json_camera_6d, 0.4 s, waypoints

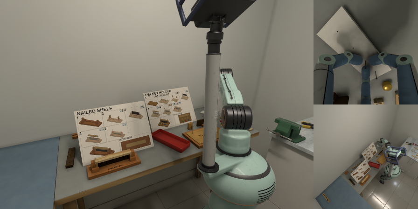R 491 88 1539, -1 94 35, 95 12 -29, 15, tips 0 -15 132, 13 8 132, -13 8 132. Base. Camera 634, 0 -94 -35
{"arm": {"position": [0.491, 0.088, 1.539], "rotation": [0.311, -0.334, 0.890, 0.950, 0.116, -0.289], "gripper": 0.015, "thumb": [0.000, -0.015, 0.132], "index": [0.013, 0.008, 0.132], "middle": [-0.013, 0.008, 0.132]}, "base": [0.000, 0.000, 0.000]}

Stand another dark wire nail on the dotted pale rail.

{"arm": {"position": [0.491, 0.077, 1.535], "rotation": [0.309, -0.330, 0.892, 0.951, 0.115, -0.287], "gripper": 0.015, "thumb": [0.000, -0.016, 0.133], "index": [0.013, 0.008, 0.133], "middle": [-0.013, 0.008, 0.133]}, "base": [0.000, 0.000, 0.000]}
